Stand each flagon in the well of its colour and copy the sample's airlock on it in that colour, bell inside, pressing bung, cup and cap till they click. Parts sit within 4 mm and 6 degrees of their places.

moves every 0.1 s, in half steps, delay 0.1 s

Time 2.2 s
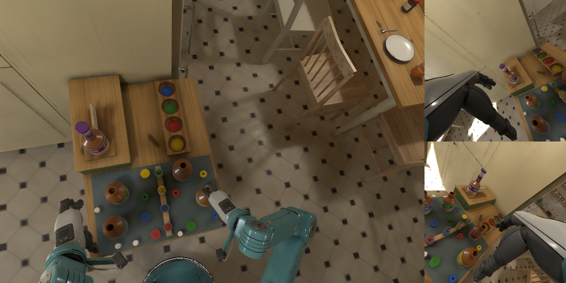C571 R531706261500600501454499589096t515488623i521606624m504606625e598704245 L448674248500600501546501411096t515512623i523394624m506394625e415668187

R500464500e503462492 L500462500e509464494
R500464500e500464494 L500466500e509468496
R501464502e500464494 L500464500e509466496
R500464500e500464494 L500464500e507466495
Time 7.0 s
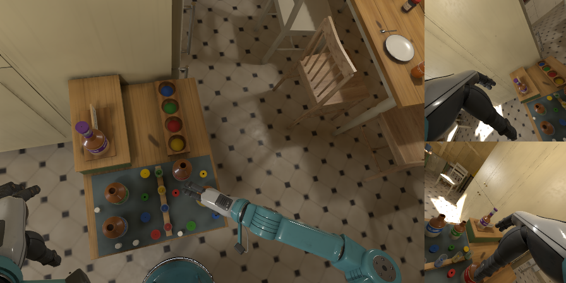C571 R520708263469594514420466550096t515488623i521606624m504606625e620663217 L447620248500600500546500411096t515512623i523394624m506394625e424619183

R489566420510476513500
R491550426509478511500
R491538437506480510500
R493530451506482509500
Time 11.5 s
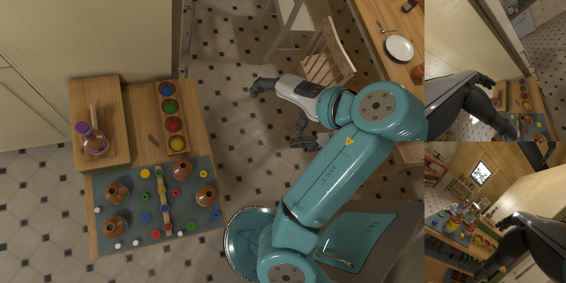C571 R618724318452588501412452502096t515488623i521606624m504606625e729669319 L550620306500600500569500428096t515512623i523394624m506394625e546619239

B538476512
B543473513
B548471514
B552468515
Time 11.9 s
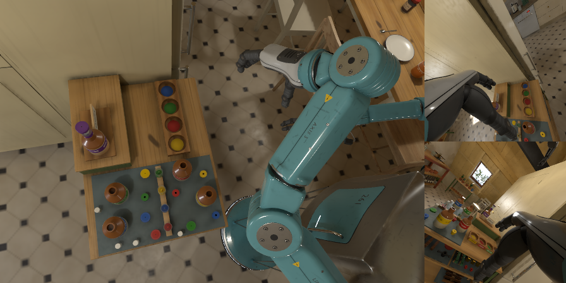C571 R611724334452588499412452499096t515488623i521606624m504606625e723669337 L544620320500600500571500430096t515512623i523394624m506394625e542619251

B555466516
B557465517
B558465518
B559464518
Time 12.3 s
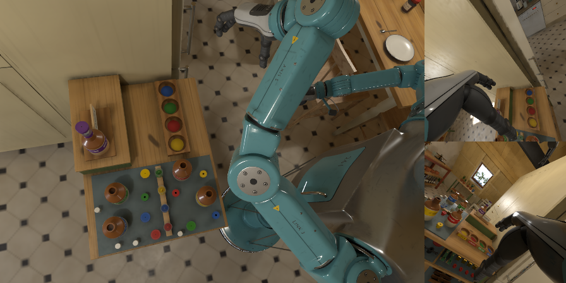C571 R598724364452588496412452494096t515488623i521606624m504606625e707669377 L531620346500600500575500434096t515512623i523394624m506394625e532619280

B559464517
B557465517
B555466516
B553467516
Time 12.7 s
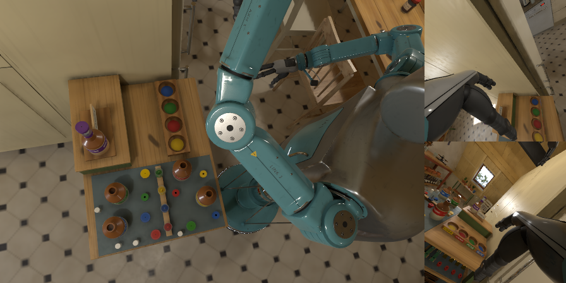C571 R585724388453588494413452490096t515488623i521606624m504606625e696669402 L519620367500600500578500438096t515512623i523394624m506394625e525619298

B550469515
B545472513
B540475512
B535479510
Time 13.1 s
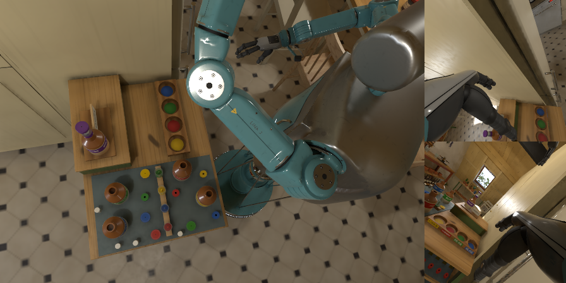C571 R572724411453588492413452486096t515488623i521606624m504606625e682669430 L507620387500600500581500441096t515512623i523394624m506394625e516619318

B529482508
B522486507
B515490505
B509494503
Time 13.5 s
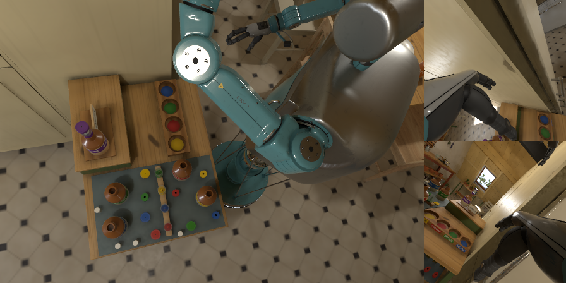C571 R563724425453588490414452483096t515488623i521606624m504606625e671669448 L499621399500600500583499444096t515512623i523394624m506394625e509619331

hold
hold
hold
hold
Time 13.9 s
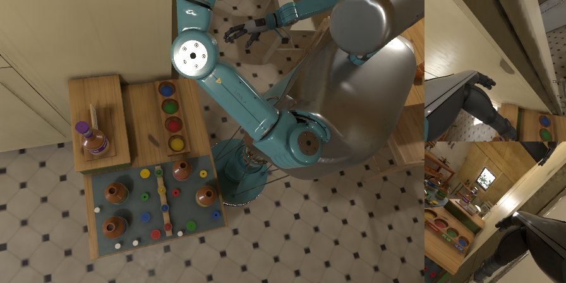C571 R562724426453588490414452483096t515488623i521606624m504606625e671668449 L498620400500600500583500444096t515512623i523394624m506394625e509619332

hold
L494492491t500499500i500505501m500502500e495490487
L488486475t500493501i500510501m500507500e487480469
L475488450t500488501i501514501m500512500e473482444
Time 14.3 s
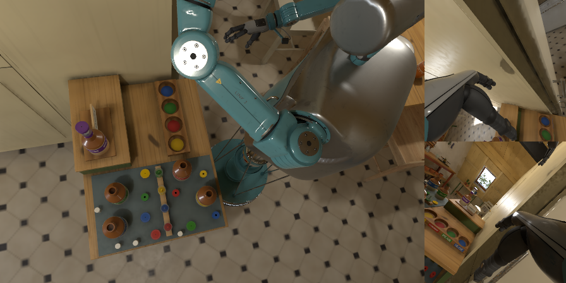C571 R562724426453588490414452483096t515488623i521606624m504606625e671669449 L498619399500600500583500444096t515511623i523398625m506395625e508617329

L465496430500502500500t500485501i501512500m500512500e462490423
L458502418500504500500t500487500i500509500m500512500e458492403
L455510410500506500500t500495500i500504500m500505500e462490390
L454514409499506498500t500496500i500503500m500505500e470494385
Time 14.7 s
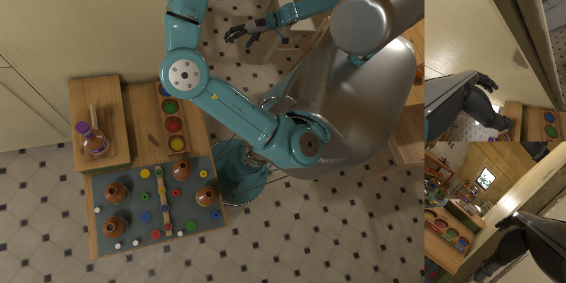C571 R562724426453588490414452483096t515488623i521606624m504606625e671669449 L490619384499600500582500442068t515494624i524413626m506410625e499615310

L454516409499506498500t500496500i500501500m500501500e481492385
L454520409499506498500t500490500i500503500m500504500e487504389
L455522410500506500500t500499500i500501500m500501500e489520405
L455526410500506500500m500502500e493530414
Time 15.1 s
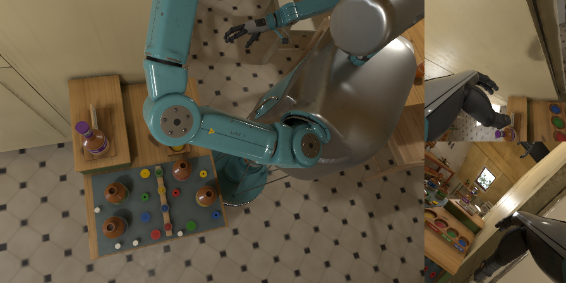C571 R562724426453588490414452483096t515488623i521606624m504606625e671668449 L480623365500600500579500439059t515488624i524415626m506414625e496616287

L456528412500506500500i500499500
L456532412499506498500
L459538415499504498500
L463544424500504500500
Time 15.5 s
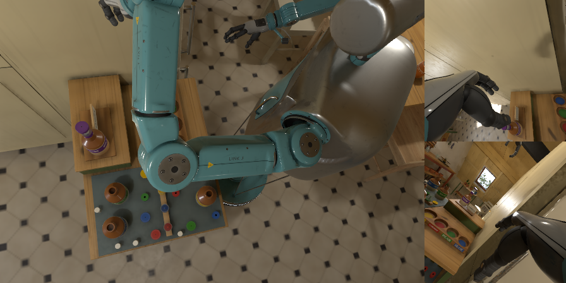C571 R562724426453588490414452483096t515488623i521606624m504606625e671669449 L471629346500600500576500435061t515491624i524415626m506415625e496624270

L468550437
L480544461
L491534482
L498520494
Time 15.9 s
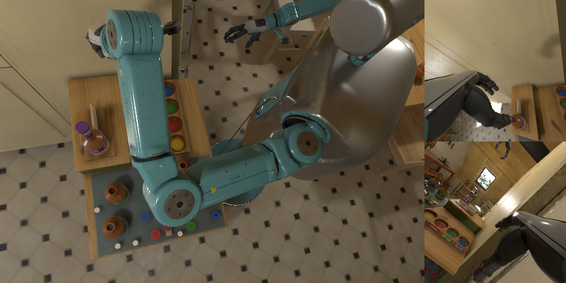C571 R562724426453588490414452483096t515488623i521606624m504606625e671669449 L465638335500600500575500434062t515491624i524415626m506415625e498630261

hold
hold
hold
hold
Le494514511
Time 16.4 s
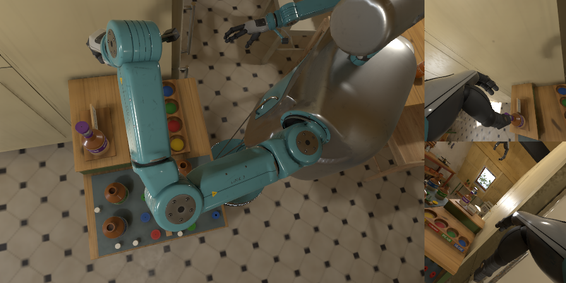C571 R562724426453588490414452483096t515488623i521606624m504606625e671669449 L465640335500600500575500434062t515491624i524415626m506415625e499631259

Le489528520
Le485534526
Re500496500 Le488534529
Le488536533
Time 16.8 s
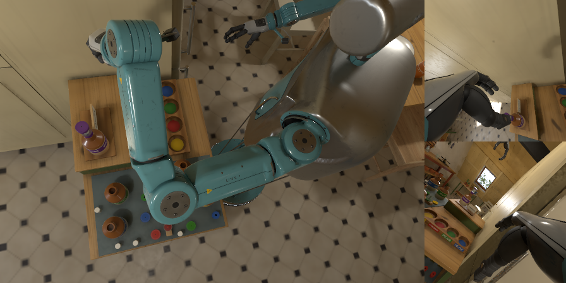C571 R562724426453588490414452483096t515488623i521606624m504606625e671668449 L465640335500600500575500434062t515491624i524415626m506415625e496637264

Le488536535
L501500502e490536534
Le492526533
L500500500
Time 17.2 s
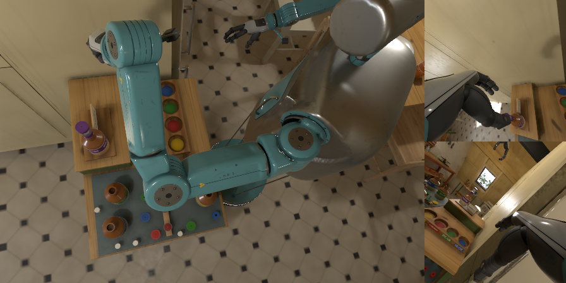C571 R562724426453588490414452483096t515488623i521606624m504606625e671669449 L465640335500600500575500434062t515491624i524415626m506415625e495643269

hold
hold
hold
hold
L484504498e501494493
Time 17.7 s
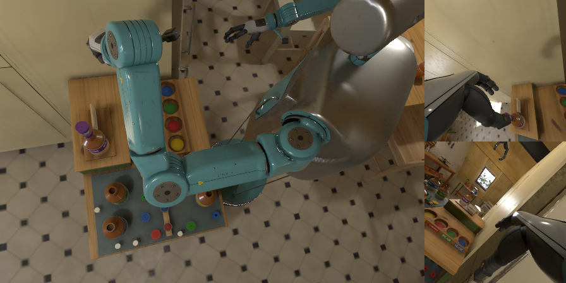C571 R562724426453588490414452483096t515488623i521606624m504606625e671668449 L465640335500600500575500434062t515491624i524415626m506415625e494645271

L467512494e504492483
L449534486500498500500e507504475
L435556479500496500500
L430576470500494500500
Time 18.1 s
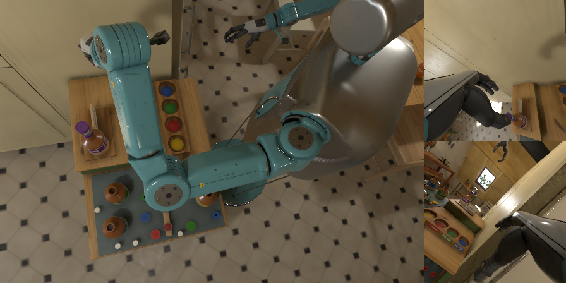C571 R562724426453588490414452483096t515488623i521606624m504606625e671668449 L457645333500600500576500435062t515491624i524415626m506415625e495646267

L433584467501492502500
L439588462501490502500
L445590460500490500500
L454594456500490500500
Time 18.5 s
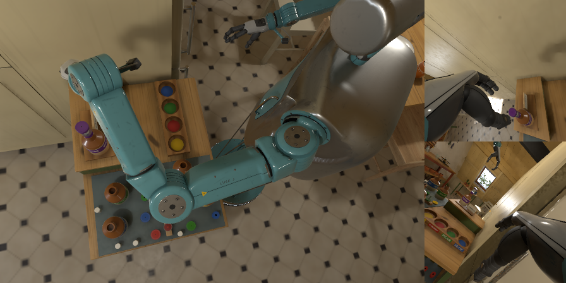C571 R562724426453588490414452483096t515488623i521606624m504606625e671668449 L445660327500600500579500439062t515491624i524415626m506415625e498651262

L460598454501488502500
L467598451501488502500
L474598448500488500500
L482598445500486500500
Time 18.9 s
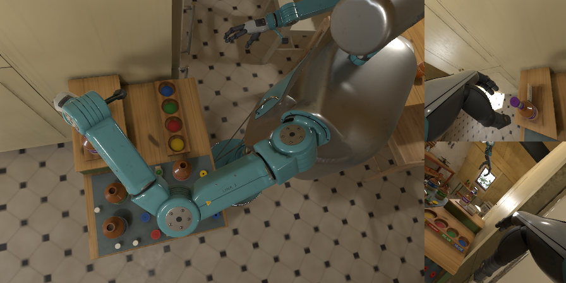C571 R562724426453588490414452483096t515488623i521606624m504606625e671668449 L436681317500600500584500445062t515491624i524415626m506415625e502657254

L486598445500486500500
L494598444500488500500
L500598442500488500500
L506598441500488500500
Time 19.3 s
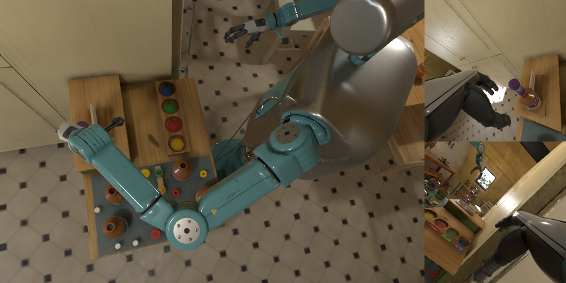C571 R562724426453588490414452483096t515488623i521606624m504606625e671668449 L433702306501600500588499453062t515491624i524415626m506415625e508661247

L511598442500488500500
L515598442498488501500
L520598442498488501500
L525596445500490500500
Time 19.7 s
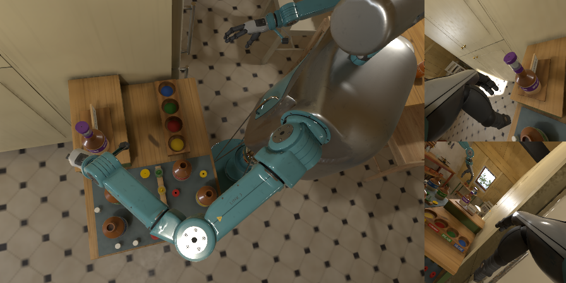C571 R562724426453588490414452483096t515488623i521606624m504606625e671668449 L435722293501600500592499461062t515491624i524415626m506415625e514663241

L528596447501492502500
L527594455500494500500
L524588464500494500500
L516570476
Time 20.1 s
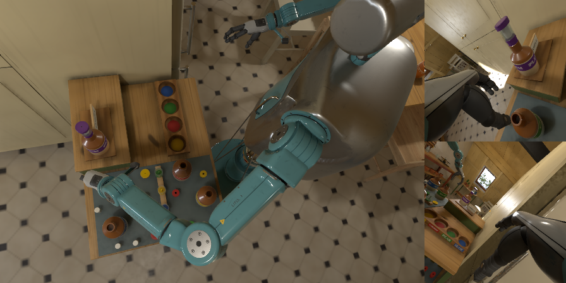C571 R562724426453588490414452483096t515488623i521606624m504606625e671668449 L441745281500600500595500468062t515491624i524415626m506415625e519667238

L508548488
L502524495
hold
L500500500
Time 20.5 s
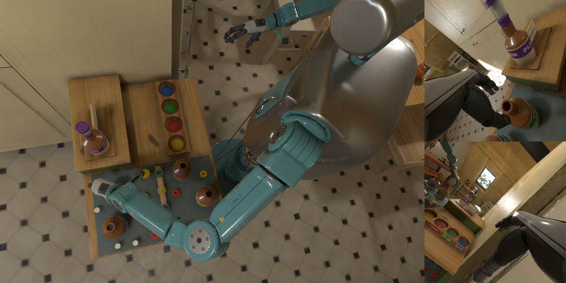C571 R562724426453588490414452483096t515488623i521606624m504606625e671668449 L442753279500600500595500469062t515491624i524415626m506415625e520671239

hold
hold
hold
L503522501t500494500i500505500m501506500
L505544502t500489500i500511500m501511500
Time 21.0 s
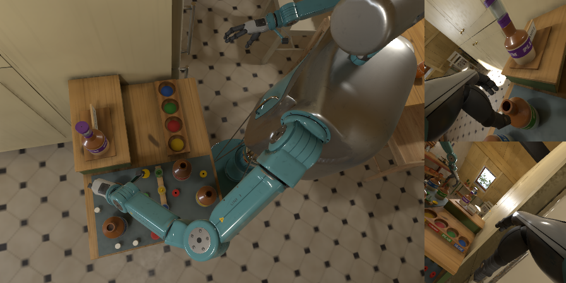C571 R562724426453588490414452483096t515488623i521606624m504606625e671668449 L442754279500600500595500469061t515491624i524415626m506415625e520671239

L503558503t500488500i500511500m500512500
L500554500t500489500i500512500m500512500
L500538500t500490500i500513500m500512500
L500518500t500490500i500513500m500512500
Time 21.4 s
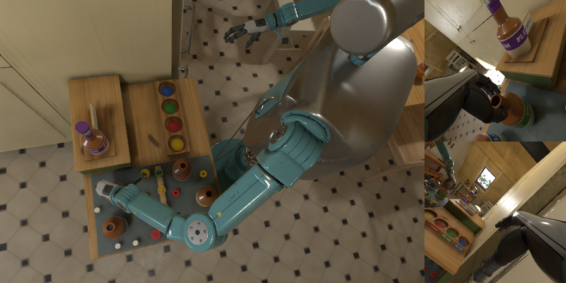C571 R562724426453588490414452483096t515488623i521606624m504606625e671668449 L443765279500600500595500469030t515476625i524431626m507431626e520679244

L502508499i500504500m500500499
Lt501490497i499504498m500504497
Lt502480493i498508496m499509495
Lt503473490i497514495m499515495
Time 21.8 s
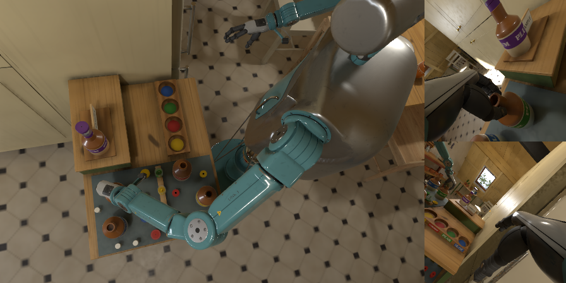C571 R562724426453588490414452483096t515488623i521606624m504606625e671668449 L443766279500600500595500469027t515475625i524434626m507432625e520679245

Lm499514495
Lt503473491i498514496m500514495
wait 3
L502490499
L503476501
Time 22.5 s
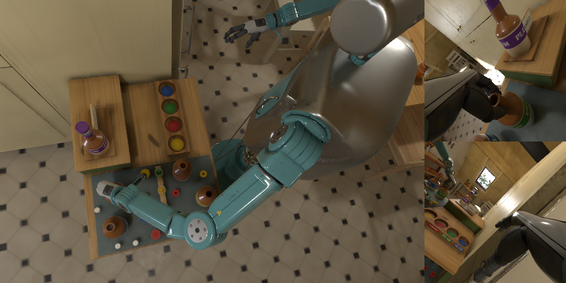C571 R562724426453588490414452483096t515488623i521606624m504606625e671668449 L443766279500600500595500469025t515474624i524435625m506433625e521679244

L507452506
L515430511
L533418523500504500500
L550424538500506500500
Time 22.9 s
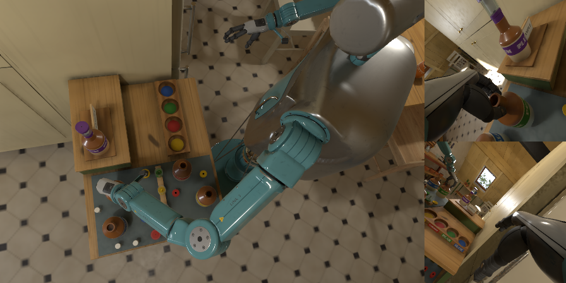C571 R562724426453588490414452483096t515488623i521606624m504606625e671668449 L446757281500600500595500468025t515474624i524435625m507433625e521674240

L559436549500508500500
L566450557502508499500
L569458565502508499500
L567466570500510500500
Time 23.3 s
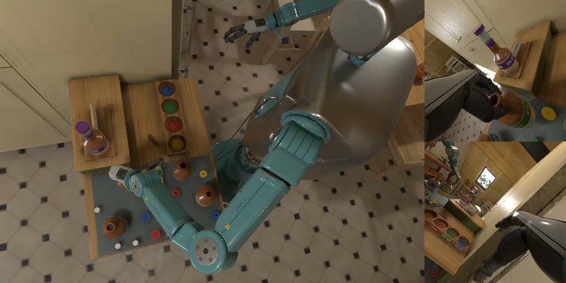C571 R562724426453588490414452483096t515488623i521606624m504606625e671668449 L460744293500600500593500463025t515474624i524435625m507433625e524664232

L564474573499510498500e500512504
L561478577499510498500e500526511
L558482580500512500500e499538520
L555486583502512499500e501548528
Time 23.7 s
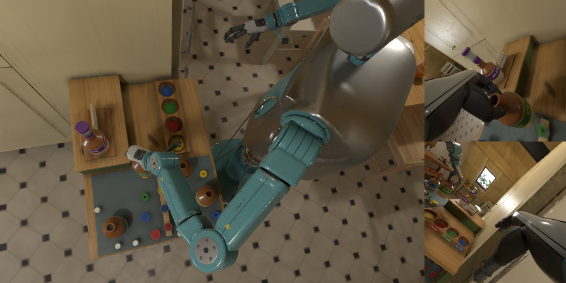C571 R562724426453588490414452483096t515488623i521606624m504606625e671669449 L472741306500600499590500457025t515474624i524435625m507433625e524667233

L554490586502512499500e500558537
L551492587500512500500e497562546
L545492590500512500500e497564555
L539494592502512499500e496562564
